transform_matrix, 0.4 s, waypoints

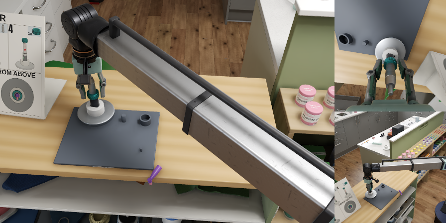R 790 -635 98, 0 0 -100, 97 22 0, 42. Camera 537 109 762, 4 -72 -70, -100 -7 2
matrix: -0.222 0.975 0.002 0.790 0.975 0.222 -0.002 -0.635 -0.002 0.001 -1.000 0.098; gripper: 0.042

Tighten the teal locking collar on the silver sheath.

matrix: -0.317 0.948 0.002 0.790 0.948 0.317 -0.002 -0.635 -0.003 0.002 -1.000 0.097; gripper: 0.028
